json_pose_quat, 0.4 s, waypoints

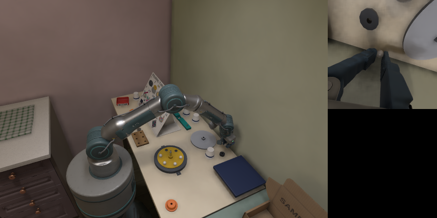R 764 110 37, 26 25 -93, -40 91 13, 16. Base. Camera 225 -744 1022, 13 78 -61, 99 -16 0
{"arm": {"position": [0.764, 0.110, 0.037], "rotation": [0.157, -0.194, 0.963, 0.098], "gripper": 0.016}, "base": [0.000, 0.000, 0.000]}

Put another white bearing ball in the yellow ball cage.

{"arm": {"position": [0.710, 0.121, 0.080], "rotation": [0.108, -0.327, 0.933, 0.109], "gripper": 0.000}}
